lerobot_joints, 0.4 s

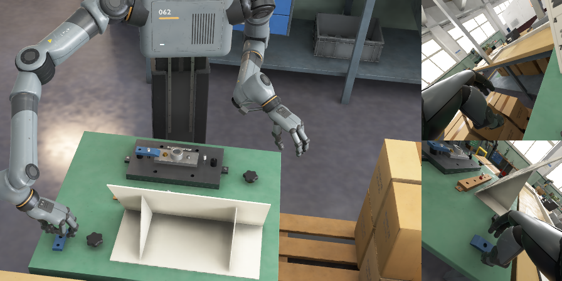R joints 43 61 -55 58 120 -67 -91, 563 -395 43, -1 0 -100, 18 98 0, 46, tips 17 16 124, 26 78 125, 6 78 124, -13 40 67. L joints -40 15 -23 134 -51 -65 69, 363 310 132, 25 22 -94, -70 -63 -34, 58, tips 16 -9 124, 27 -84 125, 6 -84 124, -13 -41 67. Torso joints 757. Base. Camera 1655 -152 1350, -74 12 -67, 12 99 5
{"right_j1.pos": 42.8, "right_j2.pos": 60.6, "right_j3.pos": -54.9, "right_j4.pos": 58.1, "right_j5.pos": 120.2, "right_j6.pos": -67.1, "right_j7.pos": -91.4, "right_grip.pos": 48, "right_thumb_x.pos": 17.1, "right_thumb_y.pos": 16.0, "right_thumb_z.pos": 123.8, "right_index_x.pos": 26.4, "right_index_y.pos": 78.3, "right_index_z.pos": 124.7, "right_middle_x.pos": 5.6, "right_middle_y.pos": 78.3, "right_middle_z.pos": 124.3, "right_ring_x.pos": -13.1, "right_ring_y.pos": 40.3, "right_ring_z.pos": 66.6, "left_j1.pos": -39.7, "left_j2.pos": 15.3, "left_j3.pos": -23.0, "left_j4.pos": 134.1, "left_j5.pos": -50.6, "left_j6.pos": -65.2, "left_j7.pos": 69.1, "left_grip.pos": 61, "left_thumb_x.pos": 16.5, "left_thumb_y.pos": -9.4, "left_thumb_z.pos": 123.8, "left_index_x.pos": 26.9, "left_index_y.pos": -84.1, "left_index_z.pos": 125.0, "left_middle_x.pos": 5.6, "left_middle_y.pos": -84.1, "left_middle_z.pos": 124.4, "left_ring_x.pos": -13.1, "left_ring_y.pos": -40.6, "left_ring_z.pos": 66.7, "t1.pos": 756.6, "forward.pos": 0.0, "left.pos": 0.0, "turn_left.pos": 0.0}

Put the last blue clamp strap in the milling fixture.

{"right_j1.pos": 42.8, "right_j2.pos": 58.8, "right_j3.pos": -54.9, "right_j4.pos": 55.8, "right_j5.pos": 119.7, "right_j6.pos": -67.0, "right_j7.pos": -92.6, "right_grip.pos": 48, "right_thumb_x.pos": 17.2, "right_thumb_y.pos": 16.7, "right_thumb_z.pos": 123.8, "right_index_x.pos": 26.0, "right_index_y.pos": 78.2, "right_index_z.pos": 124.7, "right_middle_x.pos": 5.6, "right_middle_y.pos": 79.0, "right_middle_z.pos": 124.3, "right_ring_x.pos": -13.3, "right_ring_y.pos": 40.3, "right_ring_z.pos": 65.8, "left_j1.pos": -39.7, "left_j2.pos": 15.3, "left_j3.pos": -23.0, "left_j4.pos": 134.1, "left_j5.pos": -50.6, "left_j6.pos": -65.2, "left_j7.pos": 69.1, "left_grip.pos": 61, "left_thumb_x.pos": 16.5, "left_thumb_y.pos": -9.2, "left_thumb_z.pos": 123.8, "left_index_x.pos": 26.8, "left_index_y.pos": -84.3, "left_index_z.pos": 125.0, "left_middle_x.pos": 5.6, "left_middle_y.pos": -84.2, "left_middle_z.pos": 124.4, "left_ring_x.pos": -13.3, "left_ring_y.pos": -40.6, "left_ring_z.pos": 66.8, "t1.pos": 756.6, "forward.pos": 0.0, "left.pos": 0.0, "turn_left.pos": 0.0}
